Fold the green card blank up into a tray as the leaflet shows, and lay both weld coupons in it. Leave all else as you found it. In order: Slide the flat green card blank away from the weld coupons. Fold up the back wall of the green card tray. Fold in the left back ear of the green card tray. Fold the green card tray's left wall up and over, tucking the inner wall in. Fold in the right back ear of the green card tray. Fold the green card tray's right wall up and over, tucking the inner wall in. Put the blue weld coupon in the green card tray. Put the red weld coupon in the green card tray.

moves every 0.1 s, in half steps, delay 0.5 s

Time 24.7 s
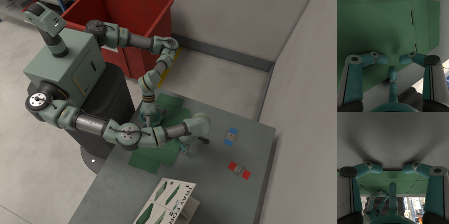C560 R502751354467594512426482435048t500467633i527515633m473515632e452690334 L464751372498584445496445416028t500523633i518490632m480490631e488711469

R464478518504498509500t500506499i493498498m506497498 Lm496488507
R460482519507498512500 Li507489506
R456484519506496513500i494498499m502498499 Lm496487507
R453486516505498511500t500503501i497499501m499500500 Li507488506
R448490516502498510500i500500502m498501501 Li508488506
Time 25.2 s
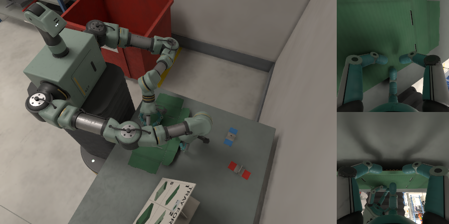C560 R500746354463592513427480435048t500467633i528515632m473515632e452687333 L464750372498584445495445416029t500523633i518489632m480489632e488711469

R444494518t500499502i502501502m497502501
R443504519502498504500i503502503 Lm495487508
R444516518500498500500t500498503i503502503m498501501e475538458 Li508488506
R457524512498500490500e476544460 Lm494487508
R477530503495500478500i504502503m499501501e472550462
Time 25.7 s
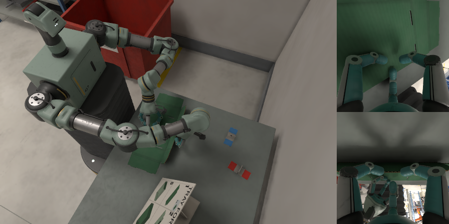C560 R494740357458590515428478434037t500471630i522513629m478512631e451685329 L464750372498584445495445416029t500523633i519489632m481489632e488711469

R496526491496502465500m499501500
R506522478494502457500 Li508489506m493487508
R504518470495502454500 Lm492487508
R503516466495502454500
R498512466495504454500i500501501m501499500
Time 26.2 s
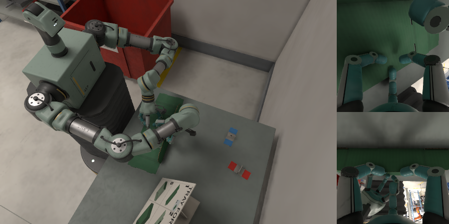C560 R484739361458590515429478433039t500472630i522514630m475514632e446689320 L464750372498584445495445417029t500523633i520488633m482489632e488711469

R496512467495504454500t500501500i499501500
R493512470495506454500t500502499 Li509489506m491487508
R491512475495506454500t500503499i496499500m503498500e442526451
R493512484494506452500i497499500e446516456
R496514491494508452500m502499500e450512461 Lm490487507
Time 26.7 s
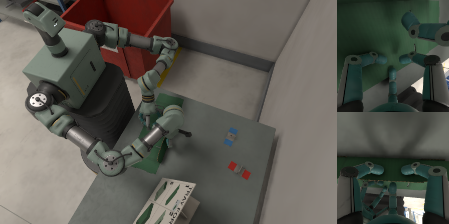C560 R485744357487598512424497435044t500469633i526514632m474515632e437698309 L464750372498584445495445416029t500523633i519488632m482489632e488711469

R497514499496506460500e463514475
Rt500499500i502503500m497502500
Lm489487508
Li510489506
Rm498501500
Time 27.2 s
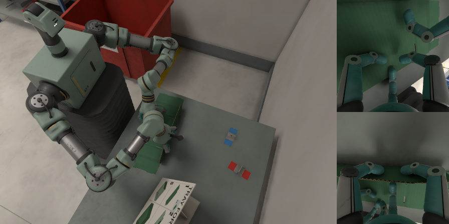C560 R486747351521597507425521437040t500470632i524512632m477513632e425704298 L464750372497584445495445416029t500523633i519488632m481489632e488711469

L500528500
R499508498i499501500m501500500 L500524500i511490507m489487508
R503522497t500501500i498501500m501499500 L501516502
R505528498i498500500m502499500 L501504502m488487508
R504522498 L500484504
